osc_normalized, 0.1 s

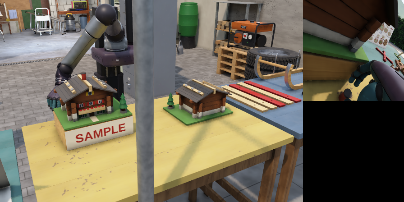R 349 -417 48, 15 -10 -98, 80 -57 18, 33, tips 15 23 125, 24 71 125, 6 71 125, -10 40 66, -22 39 59. Base. Camera 1628 -613 616, -81 44 -38, 48 88 0

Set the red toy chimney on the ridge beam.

[0.000, 0.000, -0.025, 0.000, 0.000, 0.000, 0.51, 0.000, 0.019, 0.000, 0.000, -0.013, 0.000, 0.000, -0.019, 0.000, 0.000, 0.000, 0.000, 0.000, 0.000, 0.000, 0.000, 0.000, 0.000]
